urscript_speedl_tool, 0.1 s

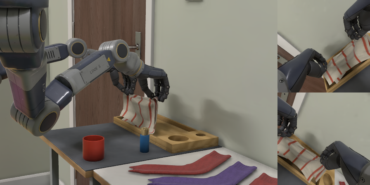R 57 278 1377, 24 94 24, 75 -34 57, 0, tips 16 43 122, 21 56 125, 4 53 124, -13 50 122, -28 52 110. L -34 288 1517, 34 94 8, -88 34 -33, 0, tips 16 -44 121, 22 -56 125, 5 -56 123, -13 -52 122, -28 -55 109. Base. Camera 413, 0 19 98, 100 -1 0

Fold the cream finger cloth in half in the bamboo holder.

speedl(in_tool([-0.012, 0.027, 0.095, 0.00, 0.00, 0.00]), a=5) # right
rq_move(255) # right
set_thumb([0.000, 0.000, 0.000]) # right
set_index([0.000, 0.000, 0.000]) # right
set_middle([0.000, 0.000, 0.000]) # right
set_ring([0.000, 0.000, 0.000]) # right
set_little([0.000, 0.000, 0.000]) # right
speedl(in_tool([-0.020, -0.040, 0.095, 0.00, 0.00, 0.00]), a=5) # left
rq_move(255) # left
set_thumb([0.000, 0.000, 0.000]) # left
set_index([0.000, 0.000, 0.000]) # left
set_middle([0.000, 0.000, 0.000]) # left
set_ring([0.000, 0.000, 0.000]) # left
set_little([0.000, 0.000, 0.000]) # left
set_base([0.000, 0.000, 0.00])
